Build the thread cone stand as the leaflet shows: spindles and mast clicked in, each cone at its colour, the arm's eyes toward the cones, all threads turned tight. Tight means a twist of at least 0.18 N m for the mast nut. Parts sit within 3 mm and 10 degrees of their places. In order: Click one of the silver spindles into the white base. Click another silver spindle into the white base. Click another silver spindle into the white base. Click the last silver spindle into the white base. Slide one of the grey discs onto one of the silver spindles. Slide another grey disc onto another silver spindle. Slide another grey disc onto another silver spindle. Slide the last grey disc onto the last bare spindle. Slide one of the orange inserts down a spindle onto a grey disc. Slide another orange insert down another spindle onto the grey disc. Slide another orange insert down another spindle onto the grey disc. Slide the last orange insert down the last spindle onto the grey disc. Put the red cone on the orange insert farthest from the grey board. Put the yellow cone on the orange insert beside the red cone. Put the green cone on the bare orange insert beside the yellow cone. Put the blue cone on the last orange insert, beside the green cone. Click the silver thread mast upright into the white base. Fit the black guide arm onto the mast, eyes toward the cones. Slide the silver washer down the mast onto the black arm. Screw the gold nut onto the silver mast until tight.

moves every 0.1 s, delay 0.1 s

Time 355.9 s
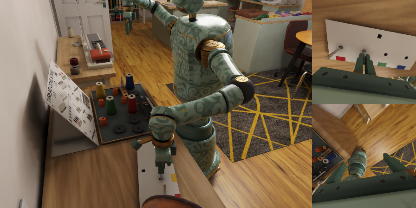C533 R463594616499600500508500600110e506565669 L510649375497600500496500600007e577587406

hold
hold
hold
L500499501500500500500
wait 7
L500499500500500500515
L500498501
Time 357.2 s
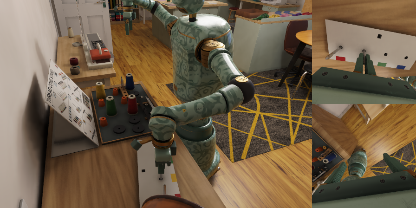C533 R463594616499600500508500600110e506565669 L510649375497600500496499600007e577587406

hold
L501498500
L501496500
L501487501
L499475503
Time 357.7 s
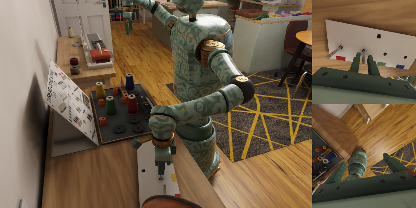C533 R463594616499600500508500600110e506565669 L510648375497600500496499600022e577587406

L497466511500499500500
L493465521
L488477535500499500500
L484490546501498499500
L483497551501498499500
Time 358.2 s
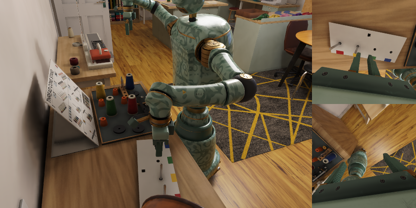C533 R463594616499600500508500600110e506565669 L507634385497600500494500600022e578585406

L482498552500498500500
L482498552500497500500
L482498552501497500500
L482498551501498500500
L483498551501498500500e474497501
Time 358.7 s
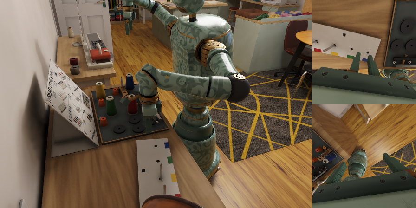C533 R463594616499600500508500600110e506565669 L498632413497600500489500599022e571585406

L483498552501497500500
L482497552501497500497
L482498551501497500500
L483498551501497500500
L483498551501497500500
